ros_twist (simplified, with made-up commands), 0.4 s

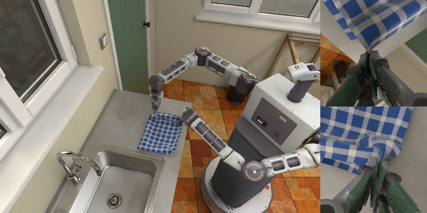R 500 -538 998, 2 3 -100, 67 -74 -1, 3. L 373 -405 1014, -33 -64 -70, 64 -69 33, 2. Camera 974 276 2090, -35 -56 -75, -85 52 1

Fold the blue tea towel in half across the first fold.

right_twist: {linear: {x: 0.080, y: 0.075, z: 0.104}, angular: {x: -0.04, y: 0.05, z: 0.01}}
right_gripper: {position: 0.004}
left_twist: {linear: {x: 0.080, y: 0.072, z: 0.104}, angular: {x: 0.03, y: 0.02, z: 0.01}}
left_gripper: {position: 0.000}
